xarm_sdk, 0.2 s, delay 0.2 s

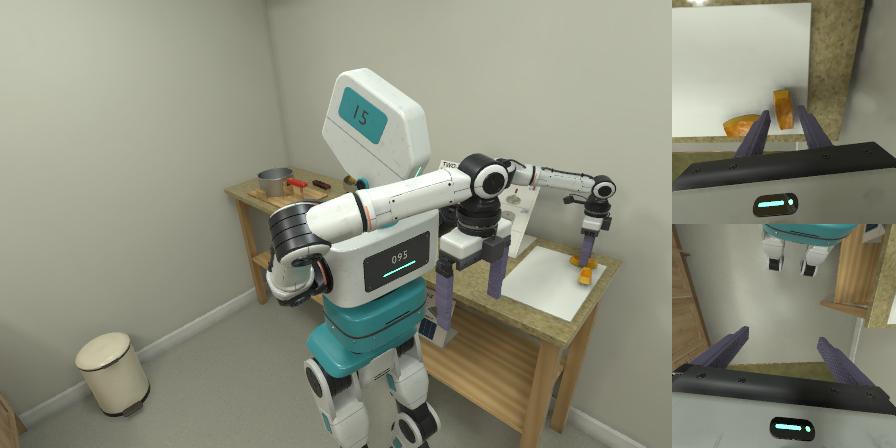R 372 -21 319, 0 0 -100, 0 100 0, 128. L 237 745 41, 0 0 -100, -31 95 0, 52. Base. Camera 733 -503 800, -77 45 -45, 54 84 -9
right.set_servo_cartesian([371.6, -20.7, 318.8, 180.0, 0.0, -180.0])
right.set_gripper_position(850)
left.set_servo_cartesian([236.5, 745.5, 41.3, -179.9, 0.2, -161.9])
left.set_gripper_position(348)
base.move(0.0, 0.0, 0.0)

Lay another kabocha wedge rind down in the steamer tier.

right.set_servo_cartesian([371.5, -20.9, 318.9, 180.0, 0.0, -180.0])
left.set_servo_cartesian([235.9, 745.7, 35.8, -180.0, 0.3, -161.8])
base.move(-0.2, 0.0, 0.0)
